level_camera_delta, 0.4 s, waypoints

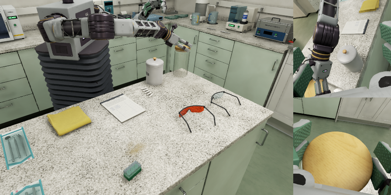R 241 407 1235, 79 52 33, 39 -1 -92, 98. L 39 215 1327, -24 40 -89, -93 18 33, 112. Camera 608, 0 54 84, 100 0 0

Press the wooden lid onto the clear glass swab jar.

R500509502500500500490 L500500500500500500500
